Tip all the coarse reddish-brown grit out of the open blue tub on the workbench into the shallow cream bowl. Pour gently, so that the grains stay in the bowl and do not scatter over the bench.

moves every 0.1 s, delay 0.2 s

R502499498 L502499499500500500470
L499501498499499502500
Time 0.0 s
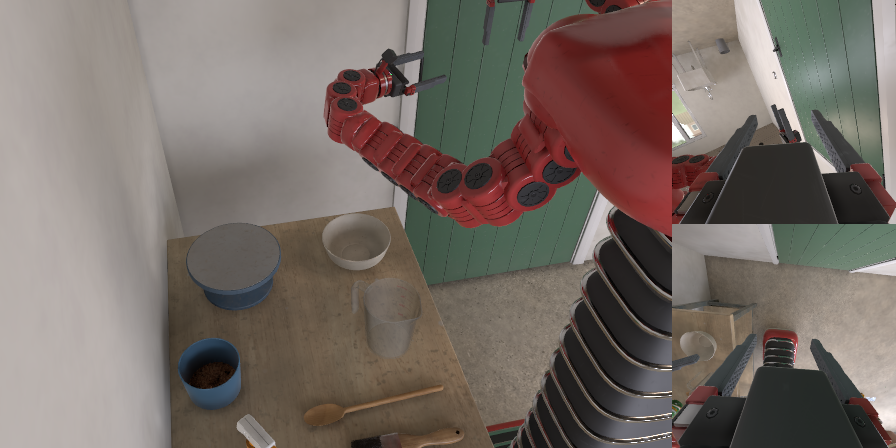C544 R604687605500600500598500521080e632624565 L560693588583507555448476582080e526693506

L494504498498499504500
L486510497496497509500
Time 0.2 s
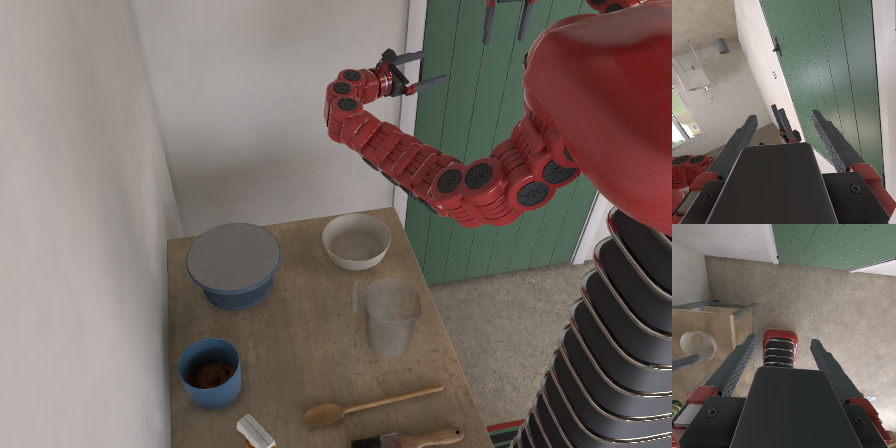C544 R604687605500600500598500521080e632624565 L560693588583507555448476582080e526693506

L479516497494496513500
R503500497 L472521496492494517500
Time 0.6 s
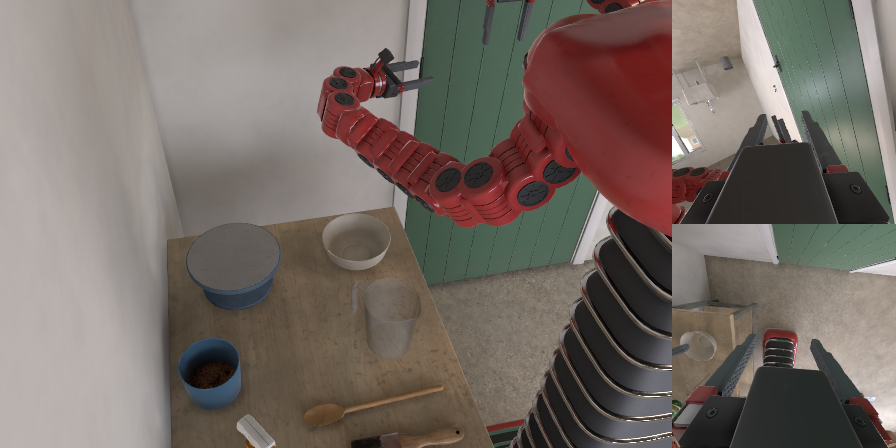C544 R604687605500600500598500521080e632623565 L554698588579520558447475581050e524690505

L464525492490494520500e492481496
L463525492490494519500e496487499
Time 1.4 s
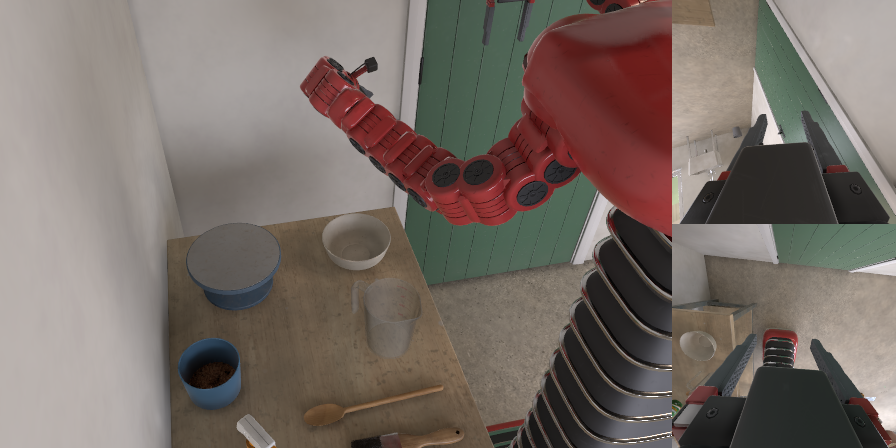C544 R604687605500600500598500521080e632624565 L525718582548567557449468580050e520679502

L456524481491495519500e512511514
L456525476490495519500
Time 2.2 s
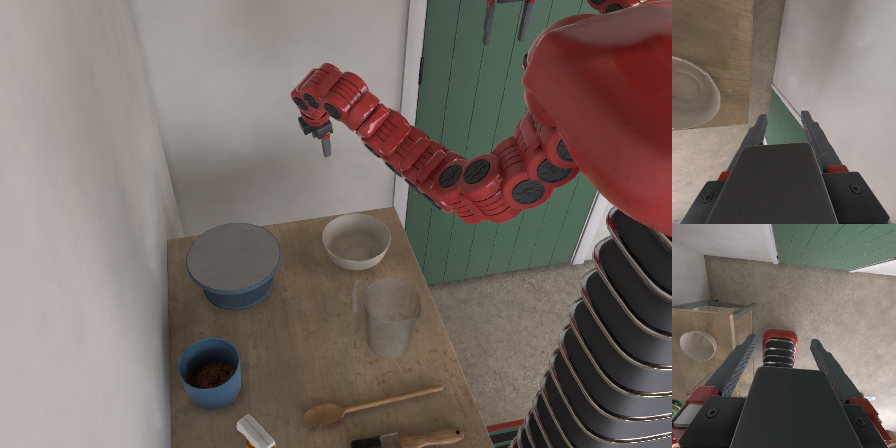C544 R604687605500600500598500521080e632624565 L491736563503591541454465581050e528686508

L464515446491498514500
L467514443491498512500e504513491
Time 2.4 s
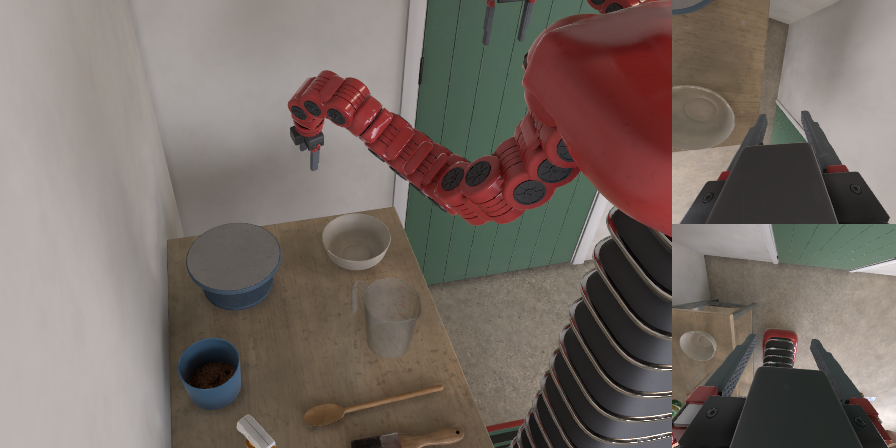C544 R604687605500600500598500521080e632624565 L483739554493593536456465583050e529688508

Re498499499 L470512442491499511500e503511490
Re498499500 L472510439492499511500e501512488
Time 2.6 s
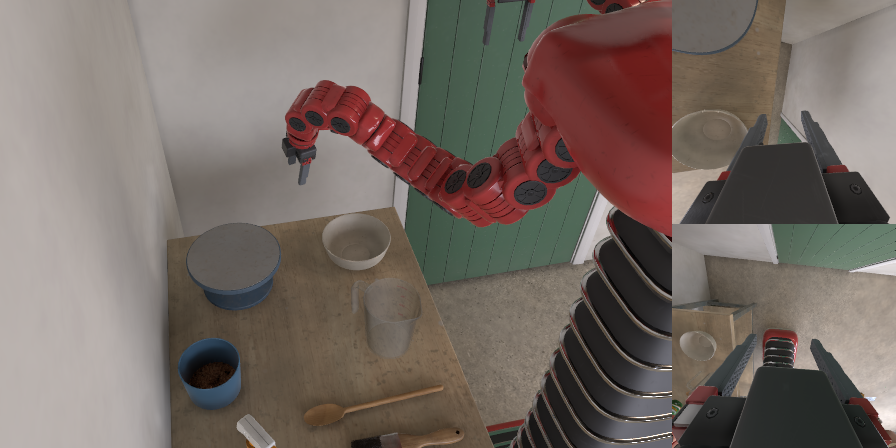C544 R604687605500600500598500521080e632624565 L476742544485594531458466584050e531691507

Re499500500 L474508438492500510500e500513486
Re499500500 L477508437492500508500e498510483
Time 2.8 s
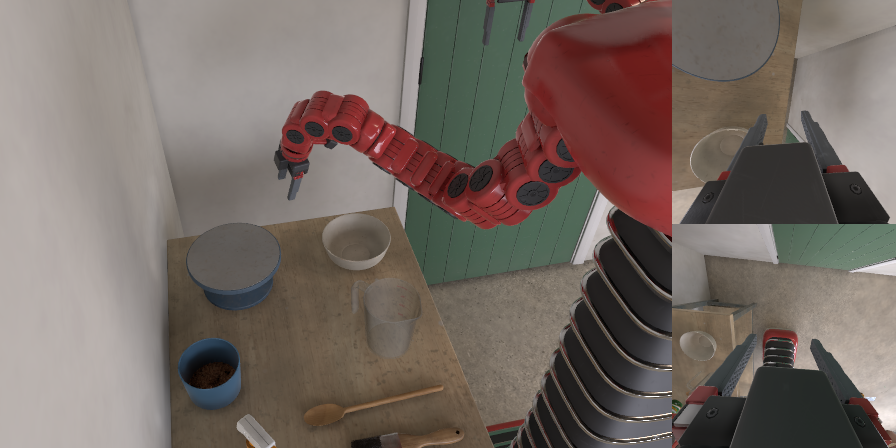C544 R604687605500600500598500521080e632623565 L470745533478594526460468586050e531693504

L479507437492500507500e495509482
R502499498 L481505436493500506500e494510479
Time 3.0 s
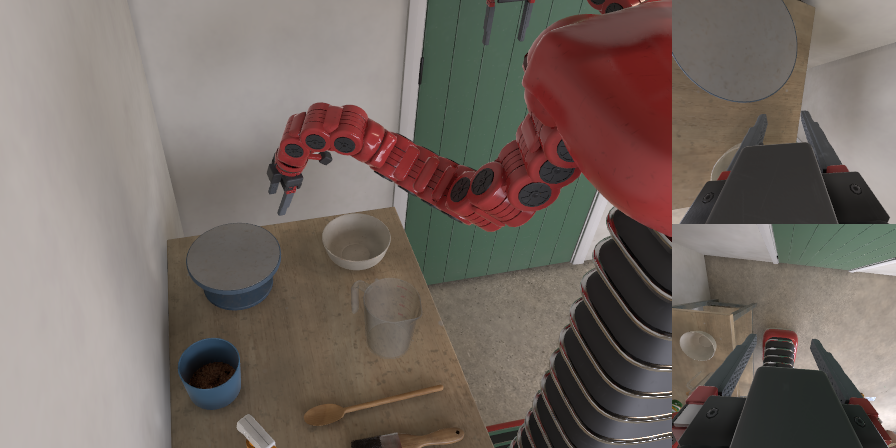C544 R604687605500600500598500521080e632623565 L465747522473594521462469587050e531695502

L483505435493501506500e491511476
L485505435493501505500
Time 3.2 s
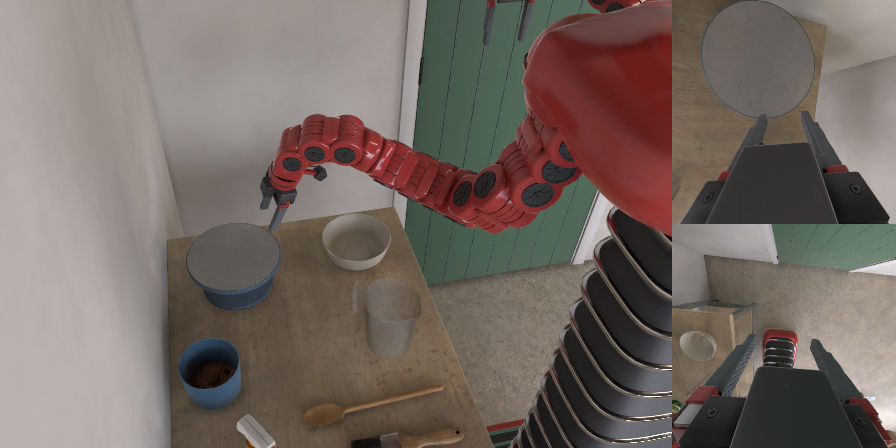C544 R604687605500600500598500521080e632623565 L461748510469593517463472588050e531697498

L486505436493501504500
L486504435493501504500
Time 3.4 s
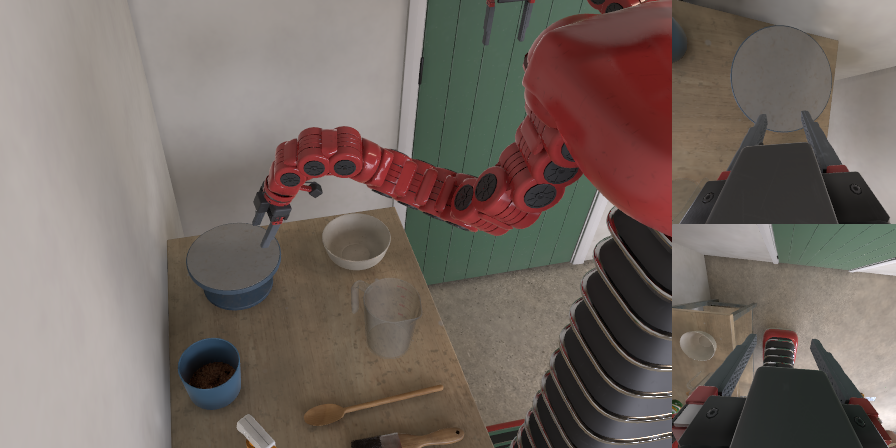C544 R604687605500600500598500521080e632623565 L458749498465593513465474590050e529699493

L487503435494501504500
L488503434494502503500
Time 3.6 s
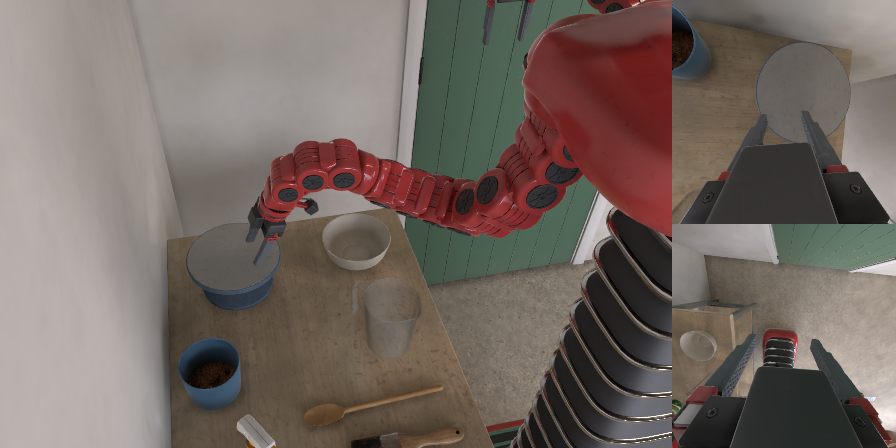C544 R604687605500600500598500521080e632623565 L455751486463593509466477591050e527701488

L489504435494502503500
L490505434494502503500
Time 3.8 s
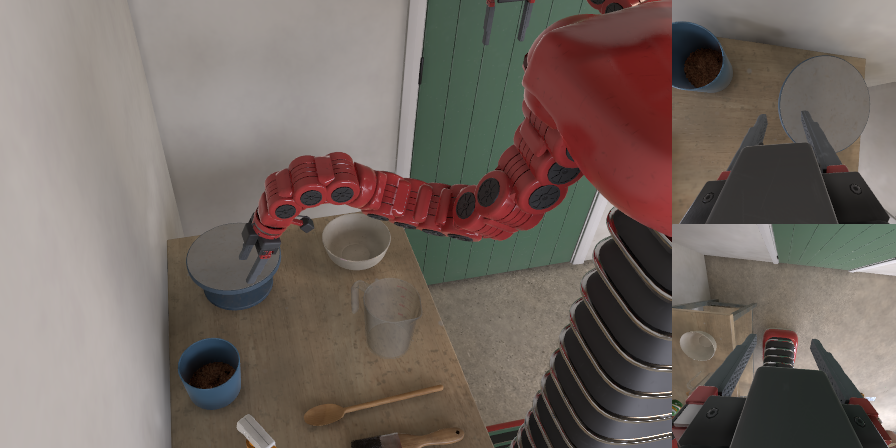C544 R604687605500600500598500521080e632623565 L453751474461592506467480592050e525703481

L491505434495502503500
L492506435495502502500e492504460
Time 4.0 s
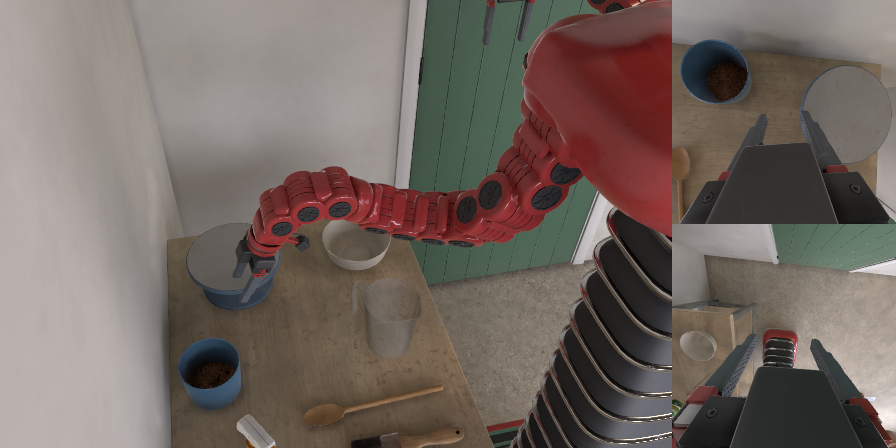C544 R604687605500600500598500521080e632623565 L450753461460592503469483594050e523705474

L492507435495502502500
L492511437495502502500
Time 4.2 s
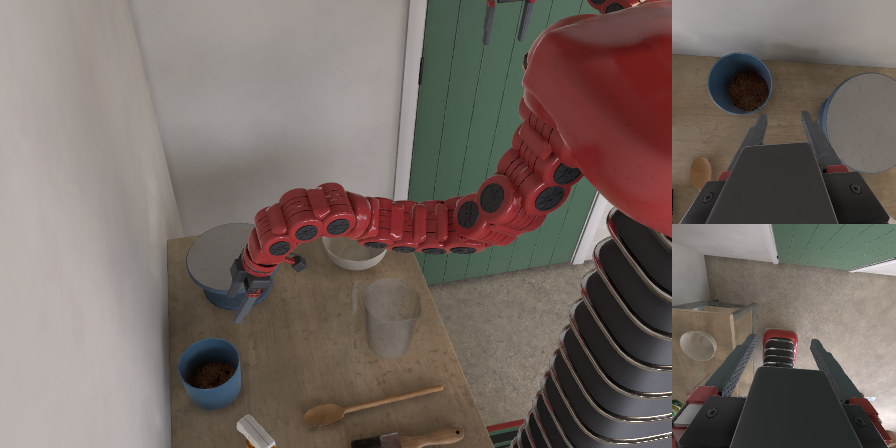C544 R604687605500600500598500521080e632623565 L448754449459591501470486594050e522707466

L493515440495502502500
L494514450496502502500
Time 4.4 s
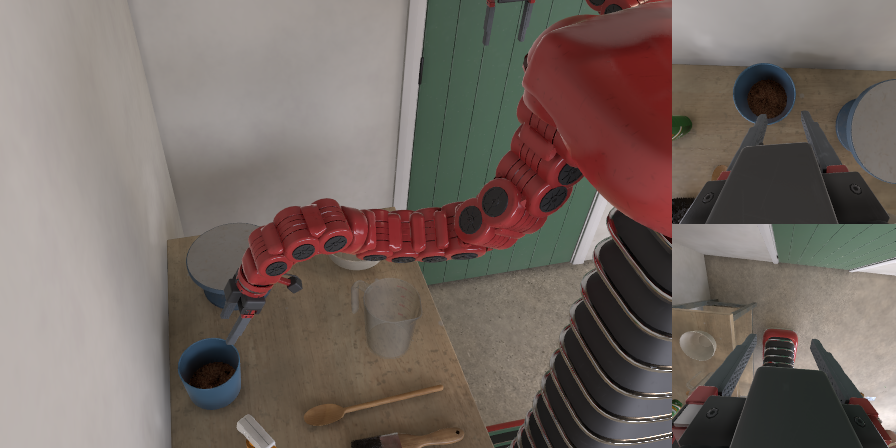C544 R604687605500600499598500521080e632624565 L447755440458591499471488595050e520707458

L496512463
L498506479
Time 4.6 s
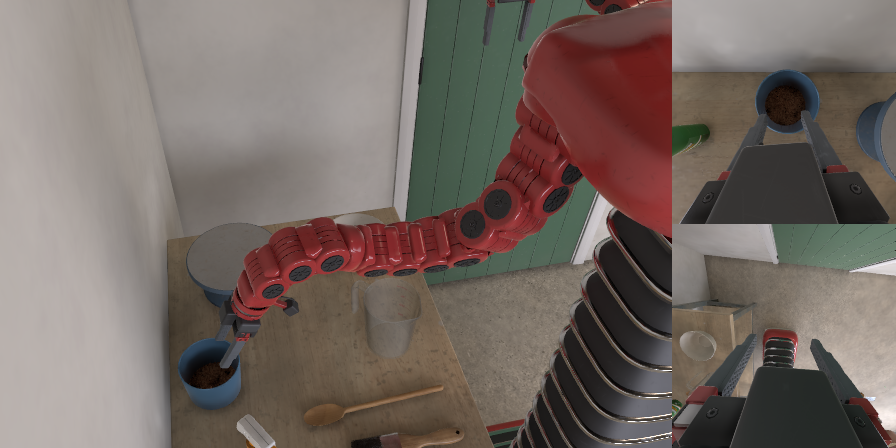C544 R604687605500600500598500521080e632624565 L445759426457590496473492596050e519708449

L499502491
L500500499499500501500
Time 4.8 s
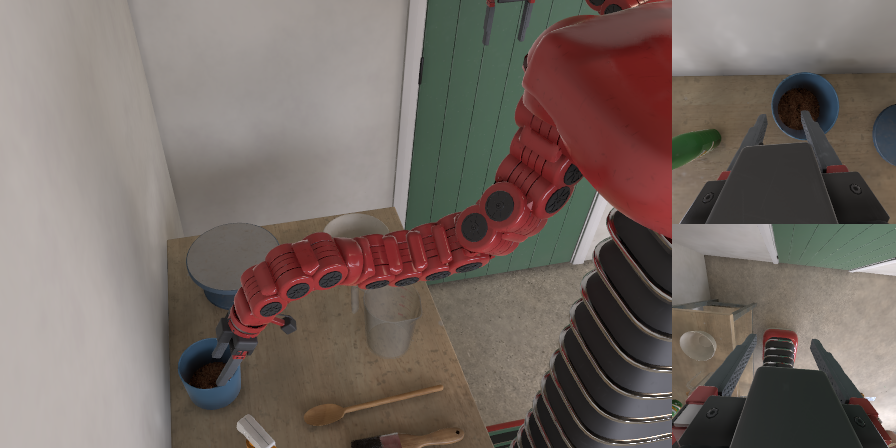C544 R604687605500600500598500521080e632624565 L444761419457590495474493596050e519709443

hold
hold
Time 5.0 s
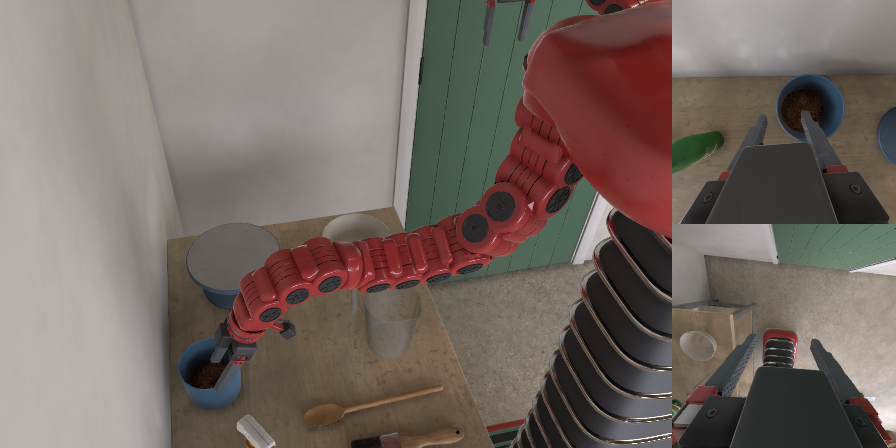C544 R604687605500600500598500521080e632624565 L444762418456590495474493596050e519709441

hold
hold
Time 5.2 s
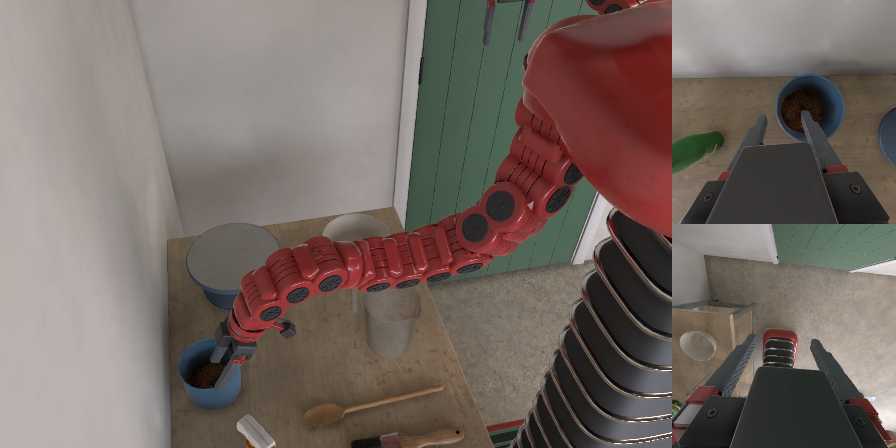C544 R604687605500600500598500521080e632624565 L444762418456590494474494596050e519710442

L502498499
hold
L502498499
hold
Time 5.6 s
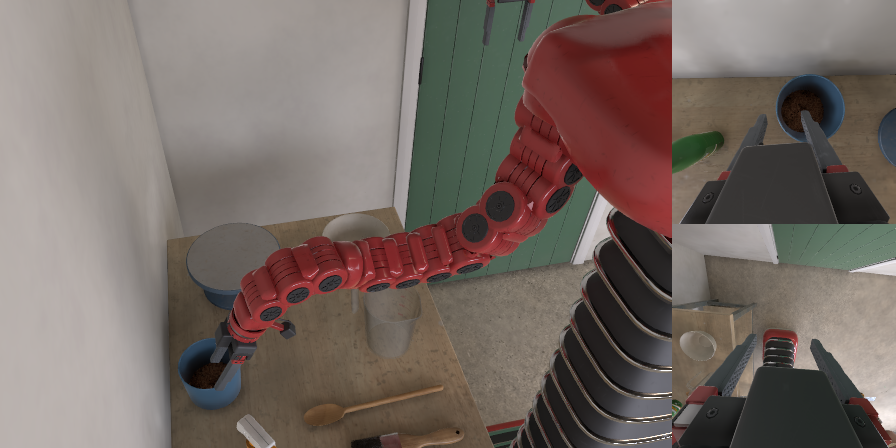C544 R604687605500600500598500521080e632624565 L444762418456590494474494596050e519710442

hold
L499504497
L496511495
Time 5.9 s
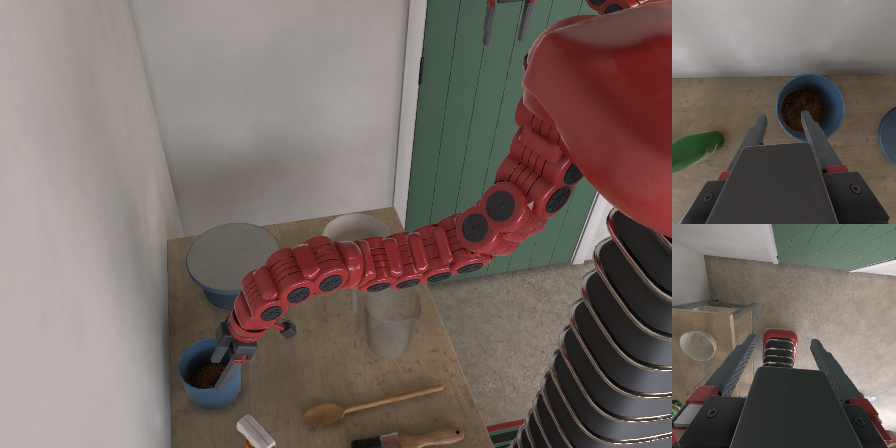C544 R604687605500600500598500521080e632624565 L444762418456590494474494596050e519710442

L492522494
L489530493
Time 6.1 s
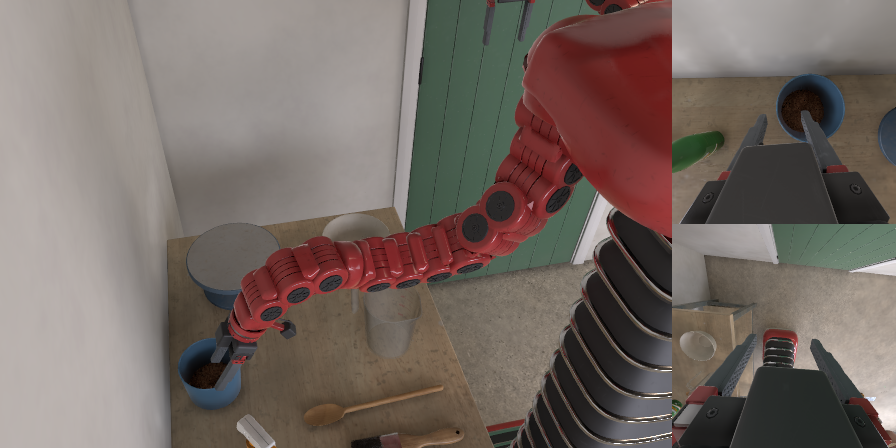C544 R604687605500600500598500521080e632624565 L444762418456590494474494596050e519710441

L489533494
L491529495
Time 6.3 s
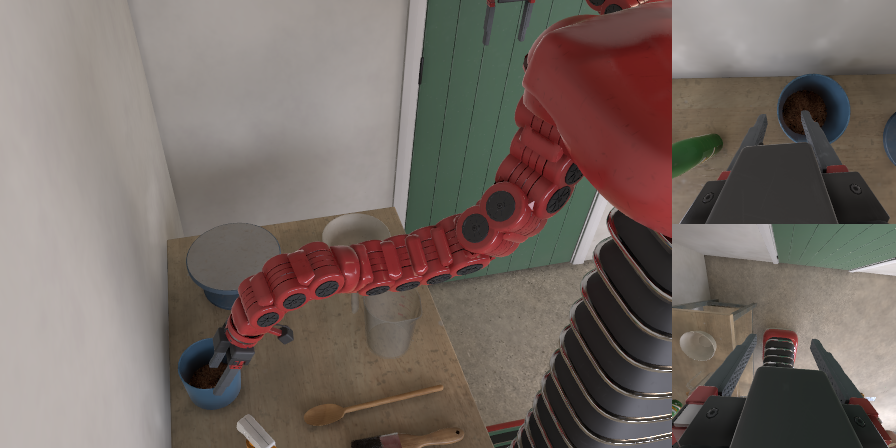C544 R604687605500600500598500521080e632624565 L442766417456590494474494596050e518710439

L495520498
L499514499
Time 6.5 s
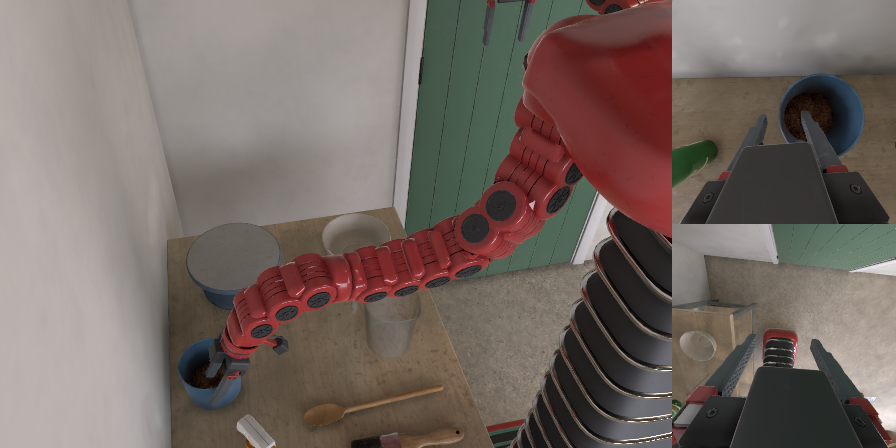C544 R604687605500600500598500521080e632624565 L440772416457590494474494596050e517711436

L500506499
hold
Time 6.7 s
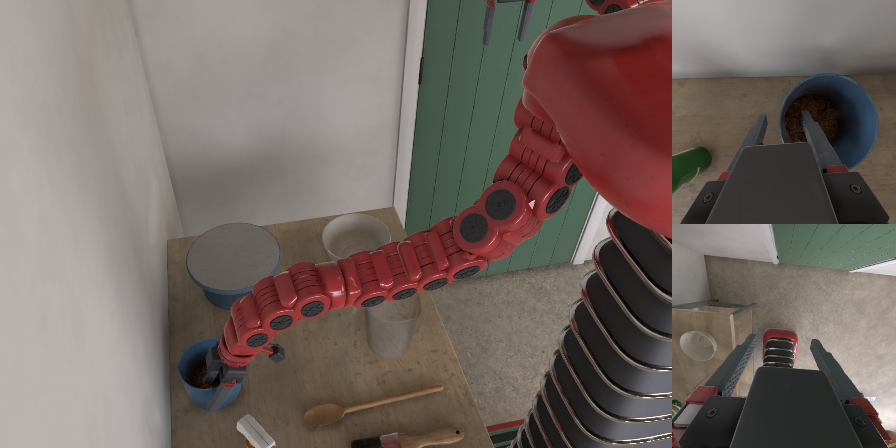C544 R604687605500600500598500521080e632624565 L438777416457590494474494596050e516711434

hold
L501499499
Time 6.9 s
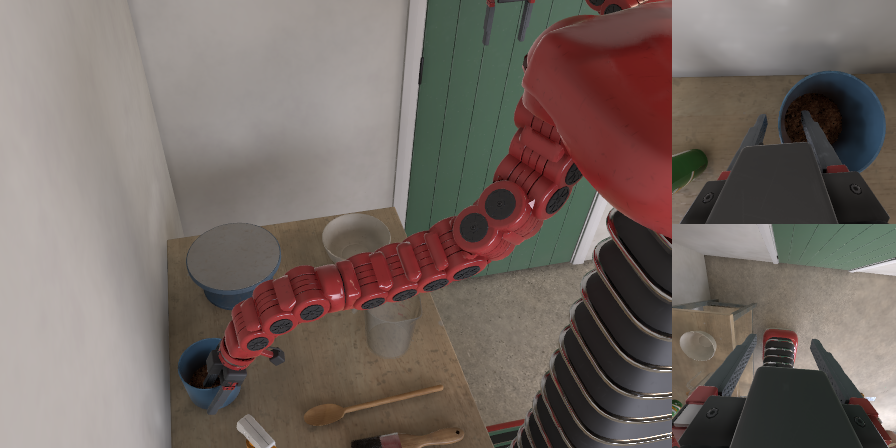C544 R604687605500600500598500521080e632624565 L438780416456590494474494596050e516712434

hold
L501499499500500500460
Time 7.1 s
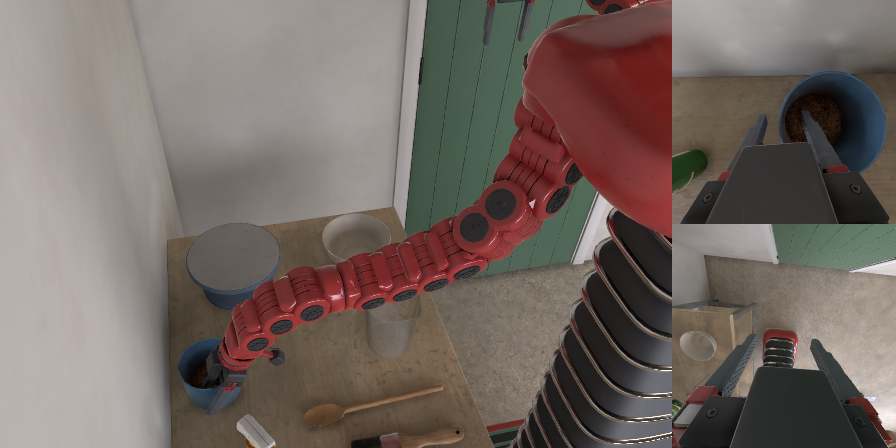C544 R604687605500600500598500521080e632624565 L438780415456590494474494596050e516712434

L501498499500500500460
L501498499500500500460
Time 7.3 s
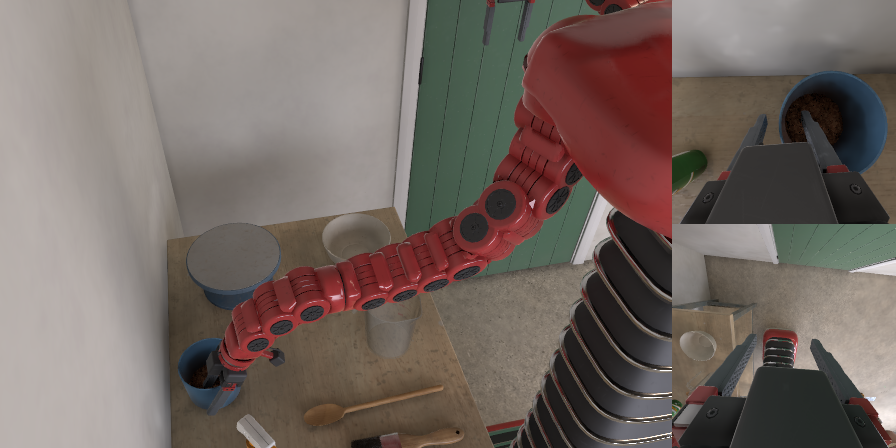C544 R604687605500600500598500521080e632624565 L438780415456590494474494596050e516712434

L501498499501500500468
hold
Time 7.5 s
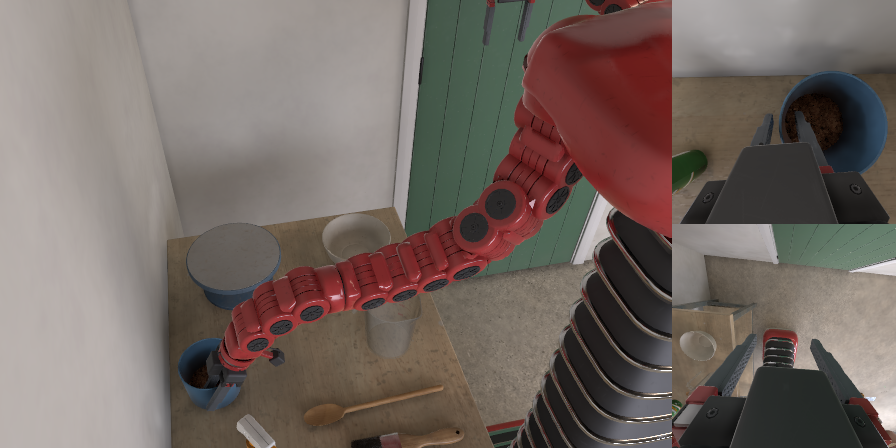C544 R604687605500600500598500521080e632624565 L438780415456590494474494596024e515712434

L502499499500500500500
hold
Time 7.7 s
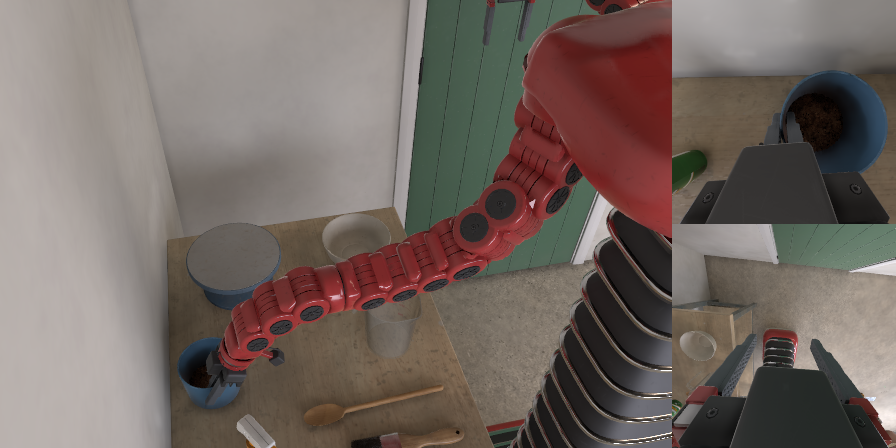C544 R604687605500600500598500521080e632624565 L438780416456590495474493596007e515712434

L501494499
L501488499
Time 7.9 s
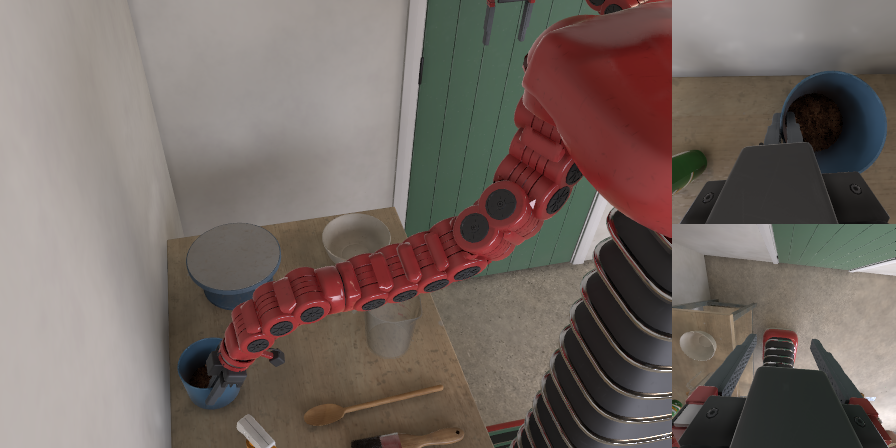C544 R604687605500600500598500521080e632624565 L438780415456590495474493596007e516712433

L500475500
L501468500
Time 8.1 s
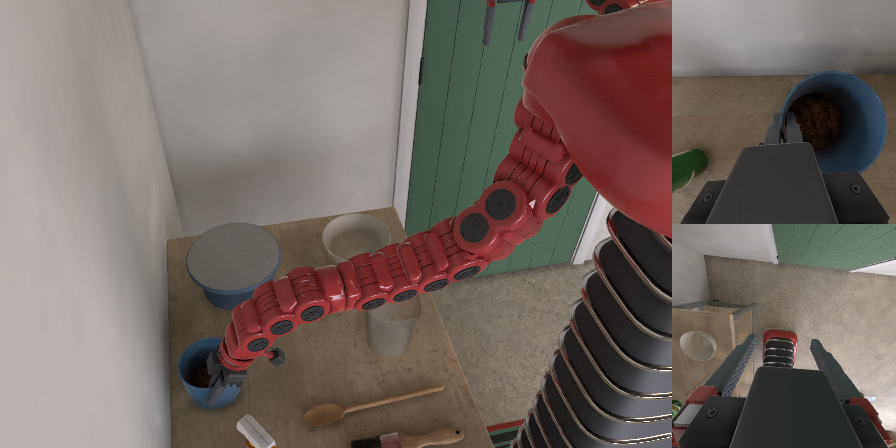C544 R604687605500600500598500521080e632624565 L438779415456590494474493596007e516712434

L500468500
L500475499
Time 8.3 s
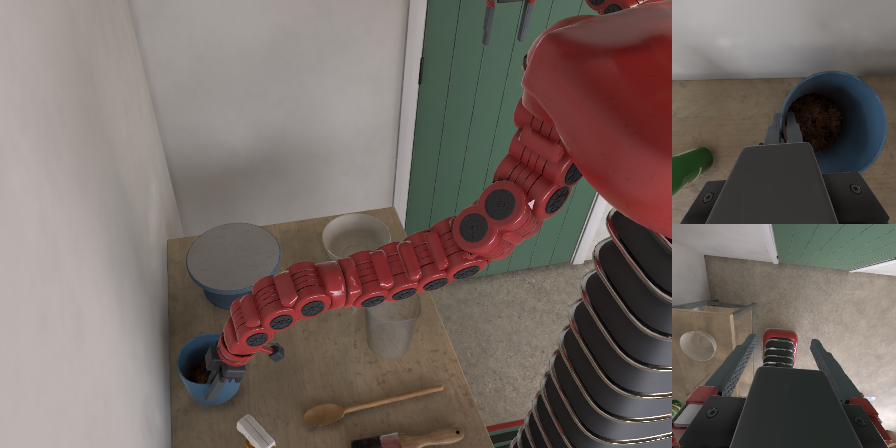C544 R604687605500600500598500521080e632624565 L438774416456590495475493596007e516711434

L500486500
L500493499
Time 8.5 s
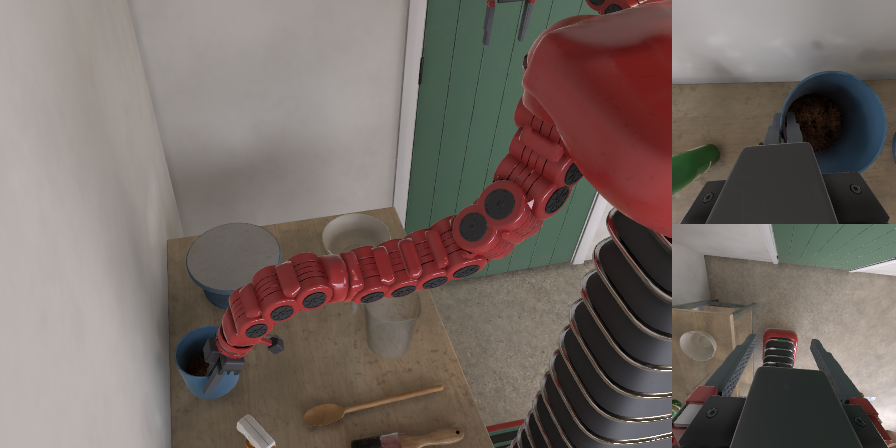C544 R604687605500600500598500521080e632624565 L438768415456590495474493596007e515709435

hold
hold
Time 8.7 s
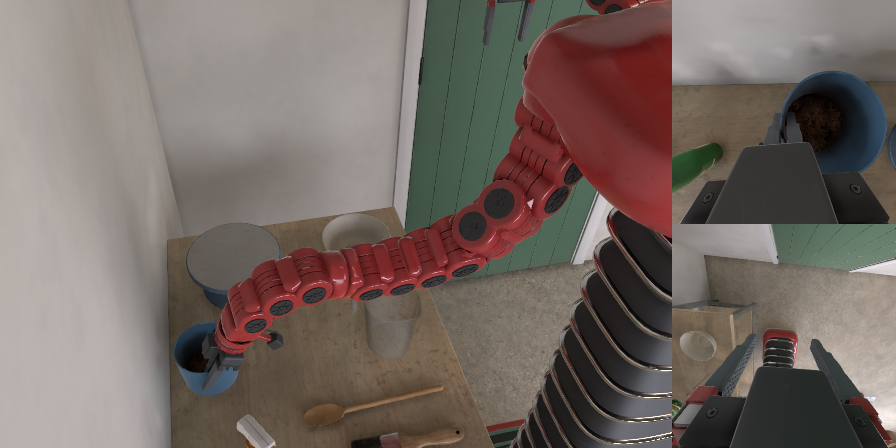C544 R604687605500600500598500521080e632624565 L438766415456590494474494596007e515708436

hold
hold
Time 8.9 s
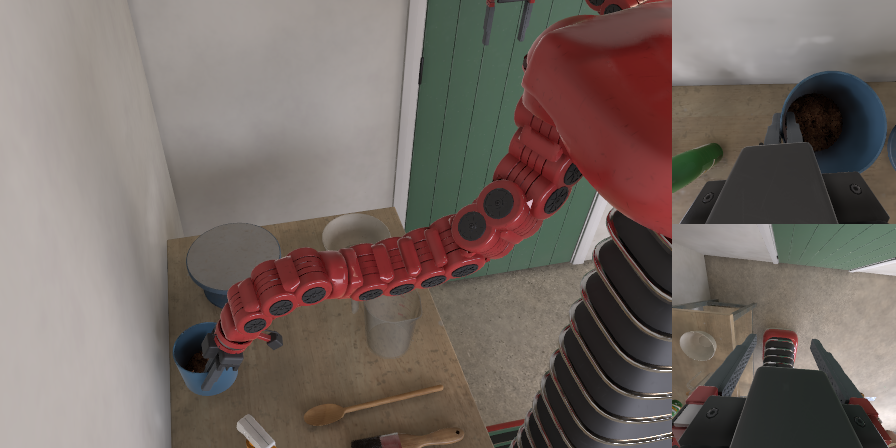C544 R604687605500600500598500521080e632624565 L438766415456590494474494596007e515708436

L502492502
L504485505500501501500
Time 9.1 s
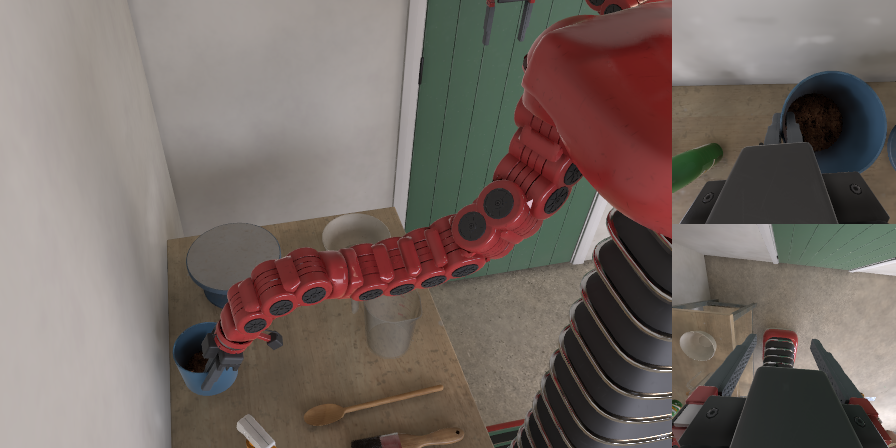C544 R604687605500600500598500521080e632624565 L438766415456590494474494596007e515708436

L509474514500502500500
L514467523500504500500
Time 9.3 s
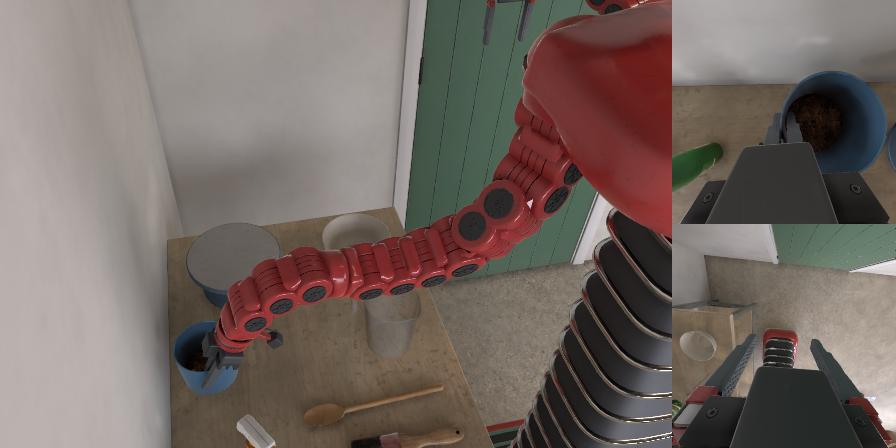C544 R604687605500600500598500521080e632624565 L438766416456590494474494596006e515708436

L518463533500505500500e506492534
L523468541500506500500
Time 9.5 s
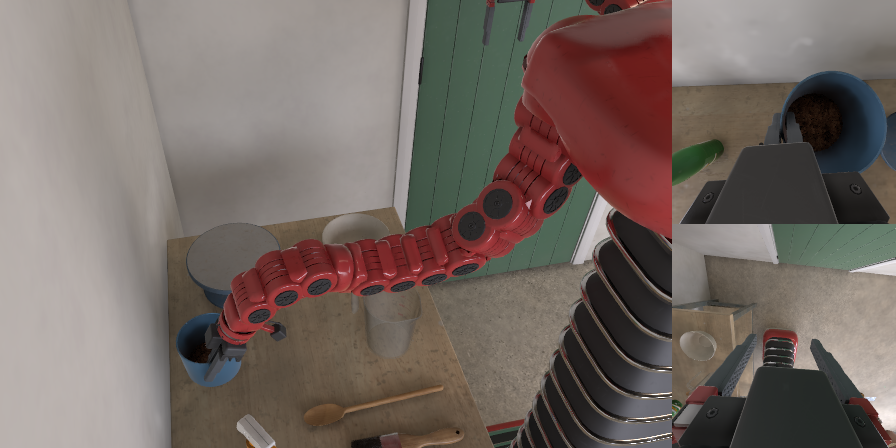C544 R604687605500600500598500521080e632624565 L440760419456590496476493597007e516708438

L527475547500506499500
L529480549500507500500
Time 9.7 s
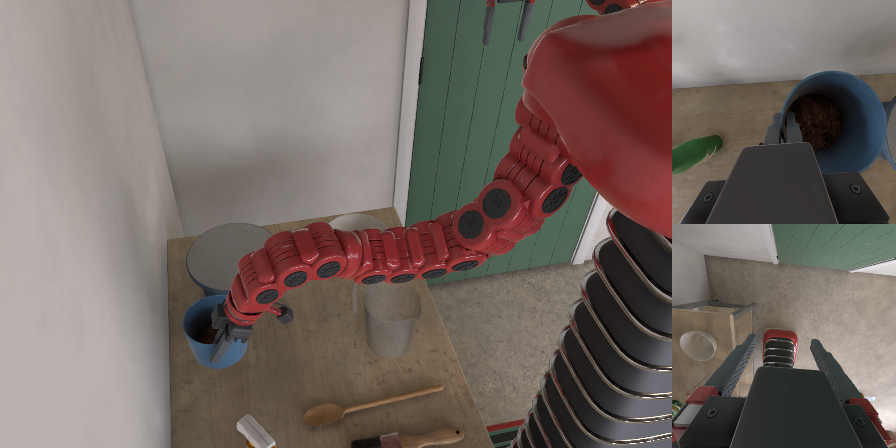C544 R604687605500600500598500521080e632624565 L444753425455589498480493598007e517707444

L530485550500507500500e518499547
L531489551500508500500e520495553
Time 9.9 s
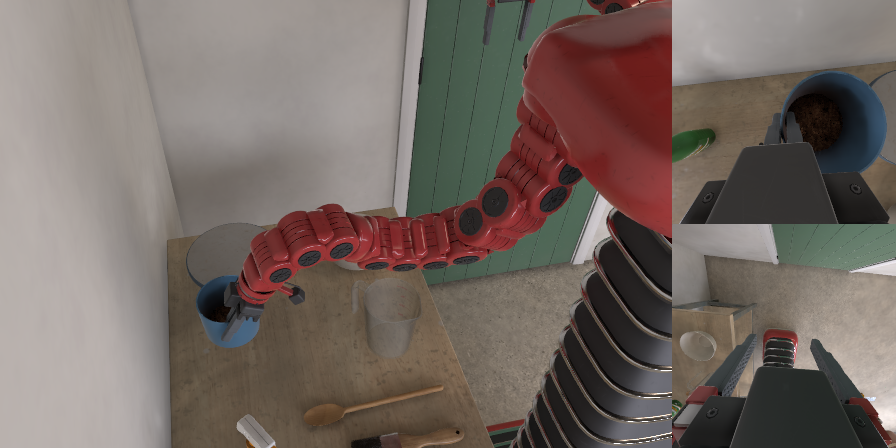C544 R604687605500600500598500521080e632623565 L449748434455589499485493599007e520706452

L533492552500509499500e522488558
L535494552499509499500e525487558
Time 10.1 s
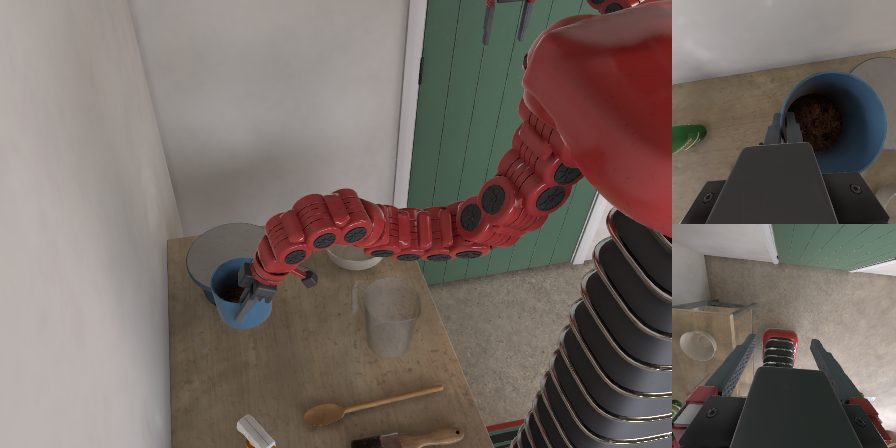C544 R604687605500600500598500521080e632623565 L454746444455589502490493599007e524707460

L536496550497509499500e530484559
L537497548495510499500e534483557
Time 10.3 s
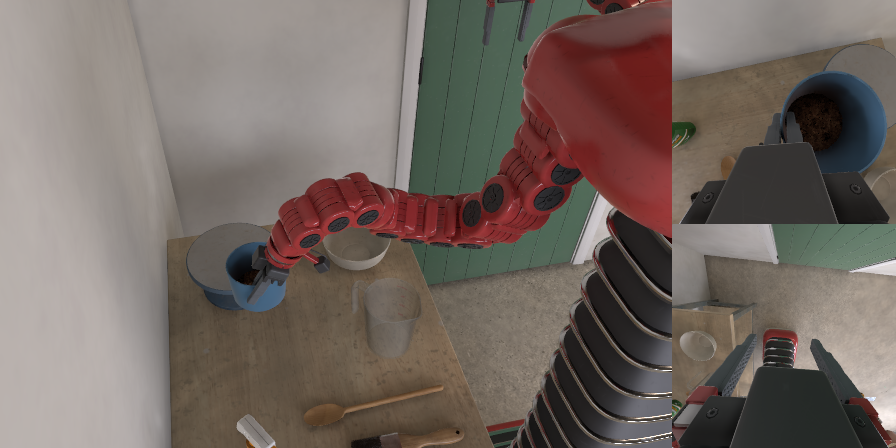C544 R604687605500600500598500521080e632623565 L460744454455589505496492600007e528705471

L539498545493511498500e537483553
L539500541489512497500e539487549
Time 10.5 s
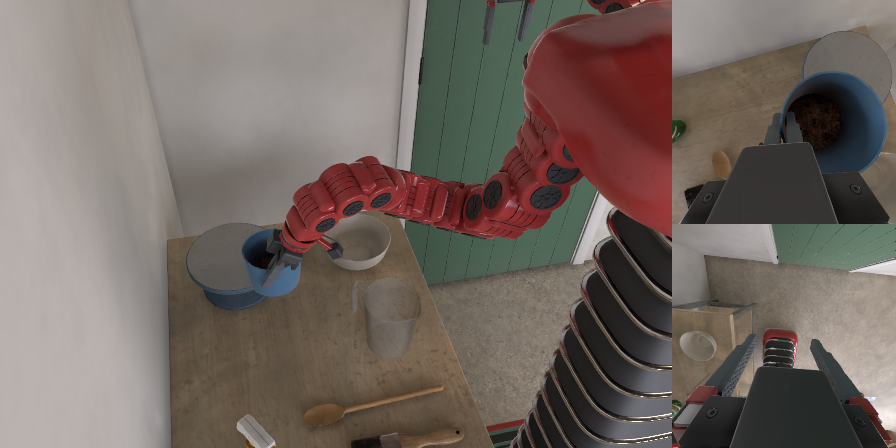C544 R604687605500600500598500521080e632623565 L465744461455589505500494600007e533702481

L537499534486511498500e540493543
L534499530484511498500e540499537
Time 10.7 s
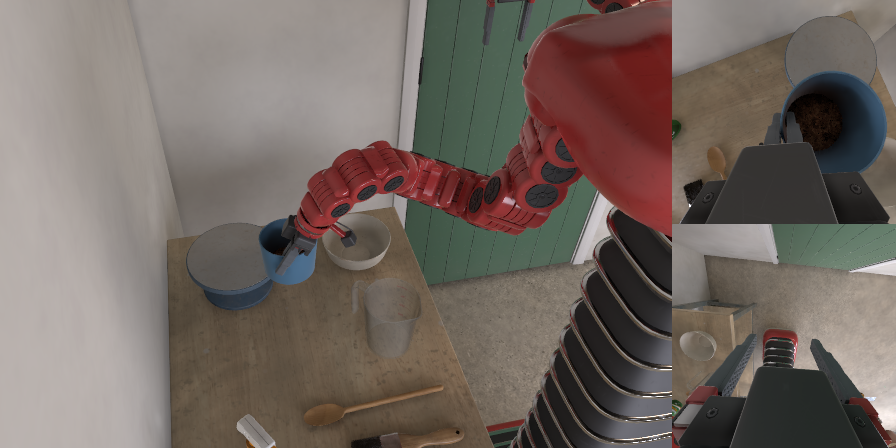C544 R604687605500600500598500521080e632623565 L474744471456590504509500600007e540699492

L531498525483510499500e539501532
L527497521482510499500e538501528
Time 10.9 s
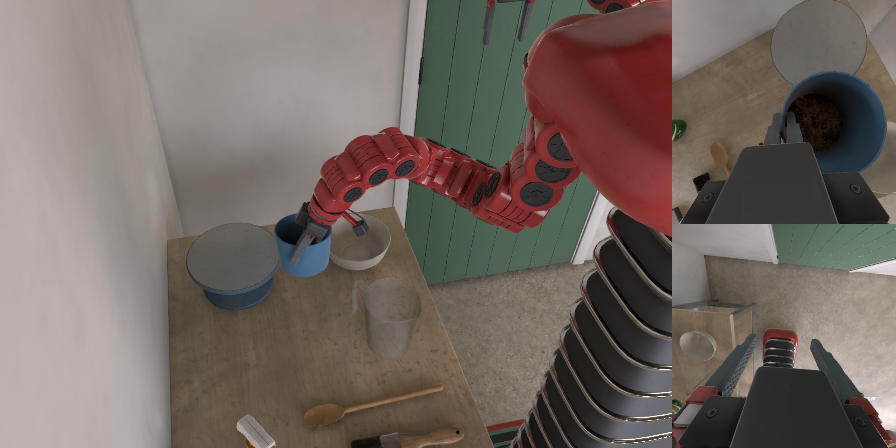C544 R604687605500600500598500521080e632623565 L480744478457590499516509598007e548697500

L524496517483509499500e534503523
L521496514484508499500e529506517
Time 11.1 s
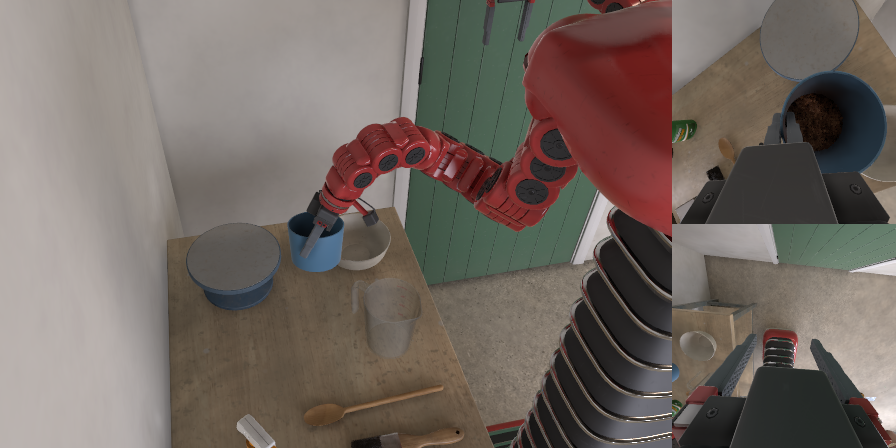C544 R604687605500600500598500521080e632623565 L486743482457590491522521595007e555698506

L515496510488505500500
L510497506492503501500
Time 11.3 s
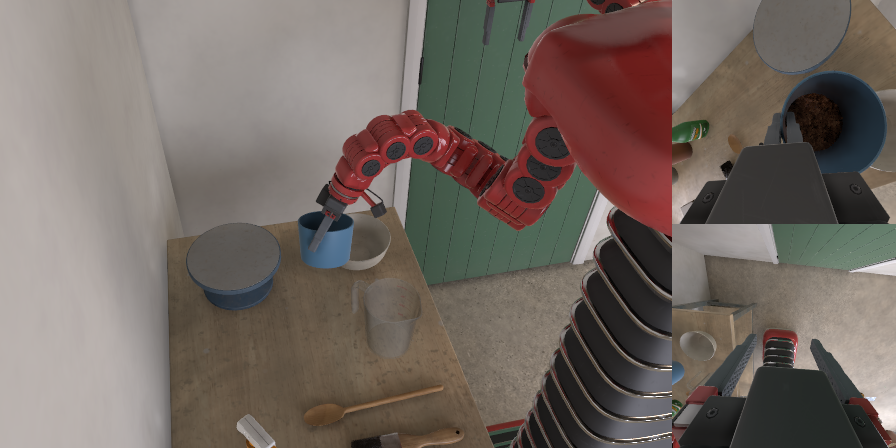C544 R604687605500600500598500521080e632623565 L490743485457589483528531591007e562698511

hold
L503498500
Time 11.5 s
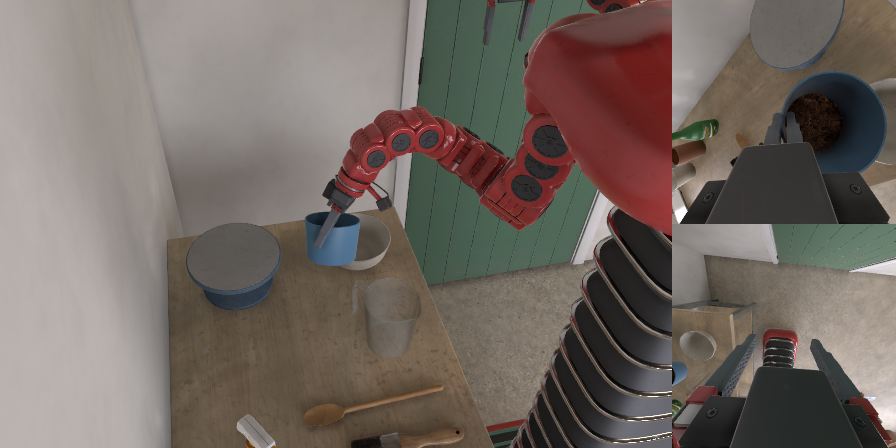C544 R604687605500600499598500521080e632624565 L492743487457587477531538587007e566700513

L501497499
hold
